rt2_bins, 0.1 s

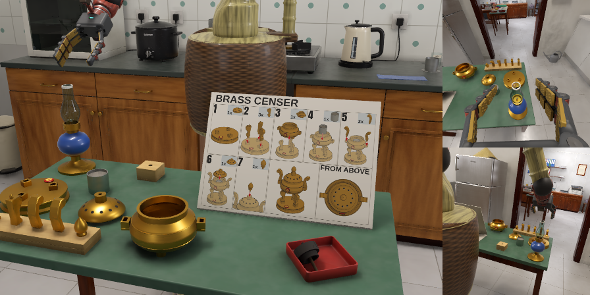R 373 -457 322, 80 -19 -57, -23 -97 0, 93. Camera 1680 58 551, -93 -6 -35, -7 100 0

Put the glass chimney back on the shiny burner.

0 125 129 132 128 128 128 42
